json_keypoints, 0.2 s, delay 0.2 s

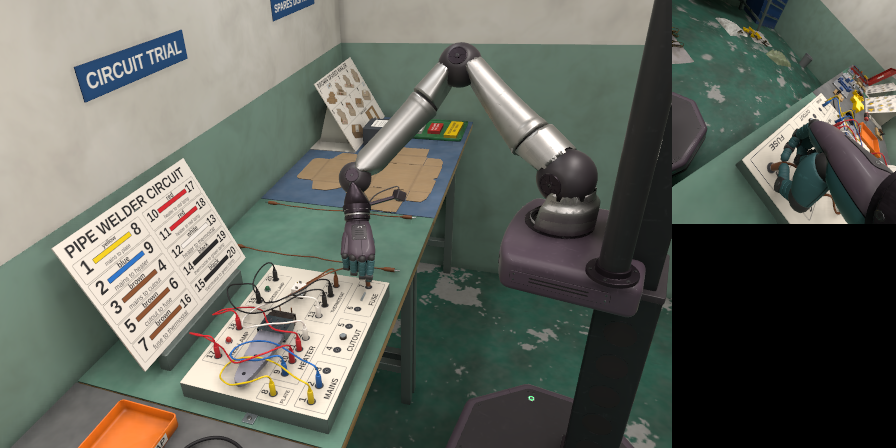R 434 183 848, 0 0 -100, -50 87 0, 0, tips 16 35 105, 19 53 108, 6 44 69, -10 40 61, -21 40 55. Base. Camera -59 1083 1591, 46 -73 -50, -86 -50 -7
{"arm": {"points": [433.8, 182.7, 967.7, 438.7, 174.6, 847.6, 428.7, 191.9, 847.7], "thumb": [16.4, 35.2, 105.5], "index": [19.4, 52.9, 107.6], "middle": [5.9, 44.2, 68.9], "ring": [-9.6, 40.2, 61.1], "little": [-20.8, 40.0, 55.2]}, "base": [0.0, 0.0, 0.000]}

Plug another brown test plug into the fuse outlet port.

{"arm": {"points": [433.5, 178.4, 959.0, 438.2, 170.0, 839.0, 428.2, 187.3, 839.0], "thumb": [18.6, 48.5, 99.4], "index": [21.4, 40.6, 100.5], "middle": [6.6, 44.3, 64.5], "ring": [-9.6, 40.6, 57.7], "little": [-21.1, 40.7, 52.3]}, "base": [0.1, -0.1, 0.000]}
